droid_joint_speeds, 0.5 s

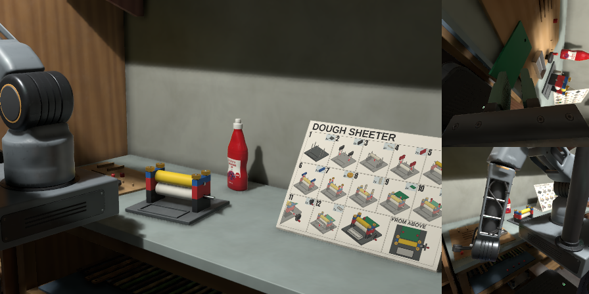R joints -90 52 110 -61 62 -109, 203 361 53, 77 -25 -58, 55 -19 81, 19. Torso joints 450. Base. Camera -605 -1067 483, 74 64 -22, 66 -75 0

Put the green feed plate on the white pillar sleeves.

[-0.24, 0.16, 0.09, -0.48, 0.27, 0.29, 0.80, 0.000, 0.000, 0.000, 0.000]
